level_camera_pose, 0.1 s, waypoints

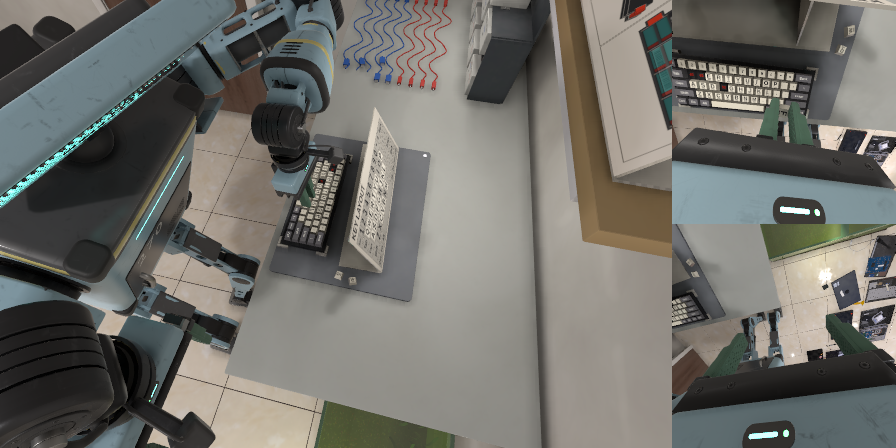R -188 435 16, 0 100 0, -24 0 -97, 110. L -71 627 402, 14 99 -5, -33 0 -94, 14. Base. Camera 770, -1 88 47, 100 1 0
R453609254500600500476500403110 L482657350514599495467500406014 B500500500

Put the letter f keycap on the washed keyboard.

L483658358514599500501500400009
